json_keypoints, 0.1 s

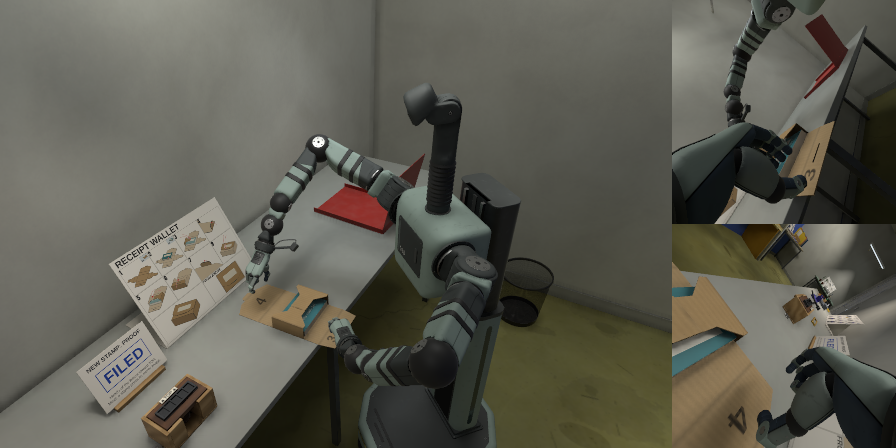R 534 -214 89, 9 -2 -100, 69 72 4, 38, tips 13 4 97, 13 73 95, 5 37 63, -8 34 55. L 346 38 57, 0 -52 -86, -1 86 -52, 30, tips 13 -18 104, 18 -61 105, 3 -61 105, -10 -60 102. Base. Camera 619 921 1061, -24 -80 -56, -95 31 -3
{"right": {"points": [523.3, -211.2, 208.6, 513.7, -234.9, 87.8, 553.7, -193.3, 90.3], "thumb": [13.2, 4.4, 96.6], "index": [12.8, 72.6, 95.0], "middle": [4.7, 37.0, 63.0], "ring": [-8.5, 34.1, 55.2]}, "left": {"points": [346.3, 100.6, 160.1, 346.3, 59.8, 44.5, 346.6, 17.0, 70.5], "thumb": [12.8, -18.4, 104.0], "index": [17.8, -60.8, 105.2], "middle": [3.2, -61.3, 104.9], "ring": [-10.1, -60.1, 102.2]}, "base": [0.0, 0.0, 0.000]}

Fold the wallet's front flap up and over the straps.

{"right": {"points": [537.8, -245.2, 188.3, 528.8, -270.1, 68.4, 565.5, -233.6, 69.3], "thumb": [12.7, 7.8, 95.9], "index": [12.8, 70.1, 95.1], "middle": [5.7, 37.0, 61.1], "ring": [-8.4, 34.2, 55.1]}, "left": {"points": [340.1, 90.9, 138.5, 339.7, 47.6, 24.3, 339.9, 9.4, 47.5], "thumb": [12.8, -20.6, 103.6], "index": [17.8, -58.2, 104.6], "middle": [3.1, -61.0, 104.9], "ring": [-10.1, -60.4, 102.3]}}
